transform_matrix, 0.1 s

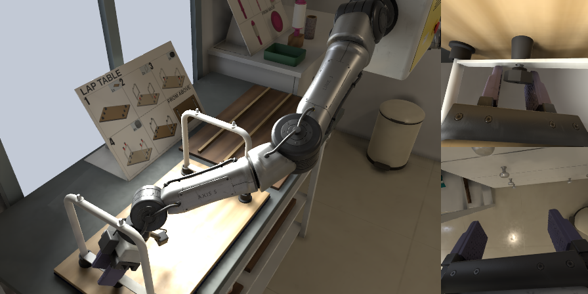R 200 -378 25, 42 6 -91, 14 -99 0, 94. L 251 931 70, 27 59 -76, -91 42 1, 37. Base. Camera -225 1188 760, 46 -65 -60, -81 -58 1
right matrix: 0.896 0.144 0.420 0.200 0.130 -0.990 0.062 -0.378 0.424 -0.001 -0.906 0.025; gripper: 0.094
left matrix: -0.324 -0.908 0.268 0.251 -0.687 0.420 0.593 0.931 -0.651 0.008 -0.759 0.070; gripper: 0.037
base: 0.000 0.000 0.000

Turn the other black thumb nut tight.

right matrix: 0.896 0.144 0.420 0.201 0.130 -0.990 0.061 -0.377 0.425 0.000 -0.905 0.025
left matrix: -0.322 -0.907 0.271 0.243 -0.686 0.421 0.594 0.928 -0.653 0.005 -0.758 0.071; gripper: 0.036
